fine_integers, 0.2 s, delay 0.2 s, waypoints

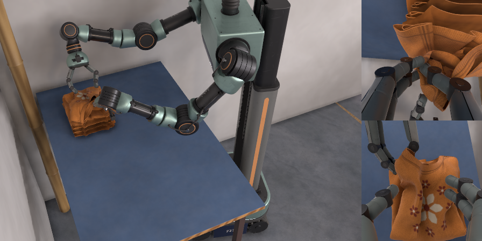R 639 -18 166, -17 58 -80, 96 29 0, 70, tips 0 -44 145, 12 43 146, -12 43 146. L 571 30 117, 17 -72 -67, 96 27 -4, 0, tips 0 5 146, 12 -4 147, -12 -5 148. Base. Camera 437 1337 1201, -11 -72 -68, -99 15 0
63871,-1799,16594,-15403,-20674,-5153,6967,0,-4399,14503,1152,4279,14641,-1151,4277,14639,57129,3035,11722,14444,19316,-6814,0,0,547,14604,1152,-376,14704,-1152,-480,14756,0,0,0

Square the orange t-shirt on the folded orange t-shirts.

64065,-2475,18360,-15501,-20681,-5082,7006,0,-4427,14503,1151,4322,14642,-1152,4321,14625,56528,2977,11577,14504,19329,-6878,0,0,-2585,12517,1152,2108,13298,-1151,2139,13229,3,-11,7
